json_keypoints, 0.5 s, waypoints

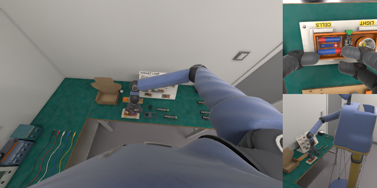R 535 30 44, 0 8 -100, 26 96 8, 35, tips 0 -30 159, 15 29 160, -15 26 159. Base. Head -5 55. Camera 129 -11 934, 57 -5 -82, -9 -100 0
{"arm": {"points": [535.4, 20.4, 164.0, 528.3, 3.7, 42.3, 542.7, 56.1, 46.5], "thumb": [0.0, -30.0, 158.8], "index": [15.2, 28.6, 160.2], "middle": [-15.2, 25.5, 159.2]}, "base": [0.0, 0.0, 0.000], "head": [-0.087, 0.960]}

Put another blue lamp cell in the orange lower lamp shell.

{"arm": {"points": [533.1, 21.1, 161.1, 526.6, 12.0, 40.0, 539.5, 49.9, 43.1], "thumb": [0.0, -27.4, 157.6], "index": [15.2, 25.0, 159.0], "middle": [-15.2, 26.4, 159.1]}, "base": [0.3, 0.2, 0.000]}
